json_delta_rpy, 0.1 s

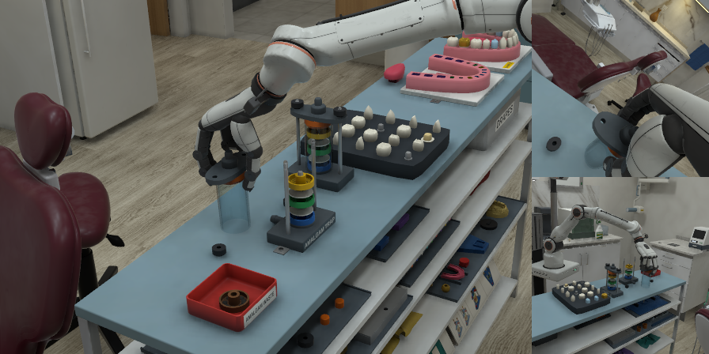R 831 1 110, -1 0 -100, 91 -41 -1, 53, tips 21 30 176, 33 105 178, 9 105 177, -14 57 90, -30 56 81. Base. Camera 558 1311 802, 14 -88 -46, -99 -13 -5

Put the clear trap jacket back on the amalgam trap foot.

{"arm": {"position": {"x": 0.0, "y": 0.0, "z": 16.0}, "grip": 0.28, "thumb": {"thumb_x": 0.3, "thumb_y": 1.2, "thumb_z": 0.3}, "index": {"index_x": 0.3, "index_y": -1.4, "index_z": -0.1}, "middle": {"middle_x": 0.0, "middle_y": -1.0, "middle_z": -0.1}, "ring": {"ring_x": 0.0, "ring_y": 0.0, "ring_z": -1.4}}}
